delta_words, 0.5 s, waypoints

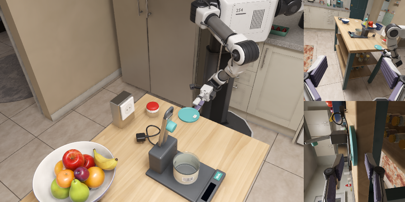R 192 859 997, -59 12 -80, 7 99 10, 40. L 908 515 1014, -83 14 -54, -56 -16 81, 96. Camera 868, -2 63 77, 100 4 0

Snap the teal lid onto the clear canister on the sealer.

R left 12 near 16 tipaway 0 close 5 L right 1 tipaway 0
